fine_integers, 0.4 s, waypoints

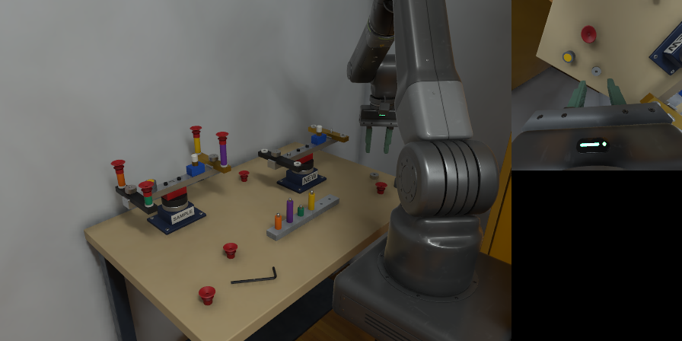R 399 -391 897, 0 0 -100, 79 62 0, 39. Base. Camera -165 622 1380, 65 -62 -44, -70 -72 -2
39919,-39127,89693,-13726,-28258,-30,3924,0,0,0

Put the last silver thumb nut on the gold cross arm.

39838,-39271,81774,-12151,-28982,31,3924,-16,-3,0
